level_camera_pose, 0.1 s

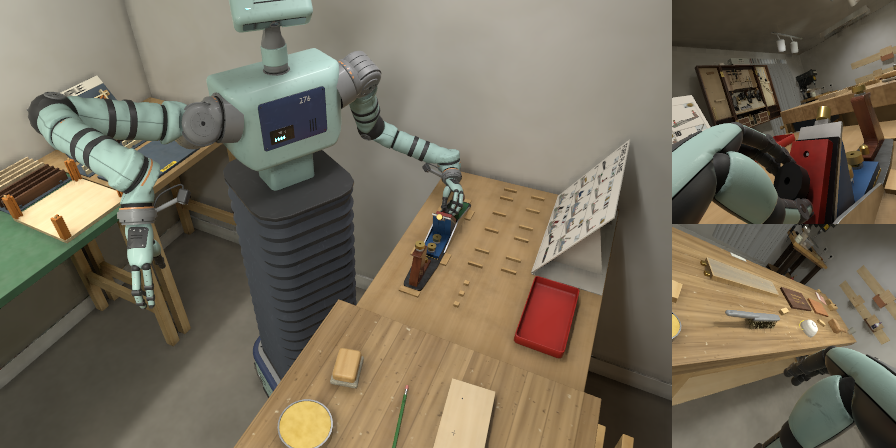R -364 661 654, 1 100 0, 2 0 -100, 81, tips 13 -10 103, 18 89 104, 3 90 105. L 312 1006 1273, -32 71 -63, -42 48 77, 29, tips 13 -19 104, 20 -61 106, 5 -59 106. Base. Camera 1081, -3 63 77, 100 5 0
R409665413501600500502500400081t500500500i500500500m500500500 L578752568468571437458548577029t500500500i500500500m500500500 B500500500

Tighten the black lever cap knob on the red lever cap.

L578752568467571437457548577036t500504500i500496499m500494499
